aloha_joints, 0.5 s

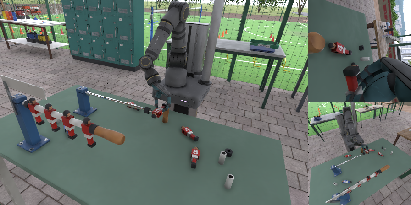R joints -19 10 -27 130 -110 -51 11, 426 81 130, 49 7 -87, -17 99 -1, 17, tips 13 22 104, 17 52 105, 3 53 106. Torso joints 540. Base. Camera 1080 378 560, -78 -40 -48, -47 88 3
[-0.334, 0.178, -0.467, 2.268, -1.913, -0.899, 0.195, 0.22, 0.013, 0.022, 0.104, 0.017, 0.052, 0.105, 0.003, 0.053, 0.106, 0.540, 0.000, 0.000, 0.000]

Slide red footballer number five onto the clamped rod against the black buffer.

[-0.308, 0.196, -0.488, 2.241, -1.990, -0.960, 0.166, 0.04, 0.013, 0.035, 0.101, 0.017, 0.047, 0.104, 0.003, 0.047, 0.103, 0.540, 0.000, 0.000, 0.000]
